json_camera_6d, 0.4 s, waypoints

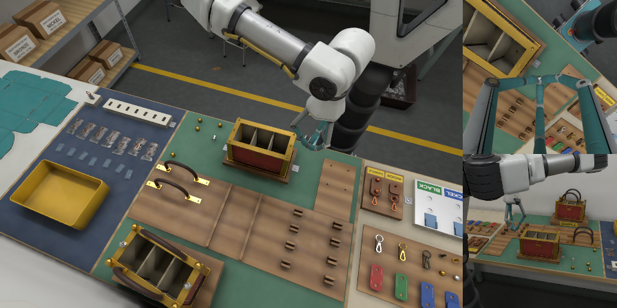R 221 -29 706, 3 52 86, 98 16 -13, 5, tips 0 -10 198, 8 5 199, -7 4 199. Base. Camera 740, -4 -52 -86
{"arm": {"position": [0.221, -0.029, 0.706], "rotation": [0.201, -0.843, 0.499, 0.979, 0.156, -0.132], "gripper": 0.005, "thumb": [0.000, -0.010, 0.198], "index": [0.008, 0.005, 0.199], "middle": [-0.007, 0.004, 0.199]}, "base": [0.000, 0.000, 0.000]}

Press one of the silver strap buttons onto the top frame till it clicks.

{"arm": {"position": [0.174, -0.039, 0.711], "rotation": [0.353, -0.810, 0.469, 0.935, 0.288, -0.205], "gripper": 0.000, "thumb": [0.000, 0.000, 0.195], "index": [-0.005, -0.003, 0.193], "middle": [0.006, -0.003, 0.193]}, "base": [0.000, 0.000, 0.000]}
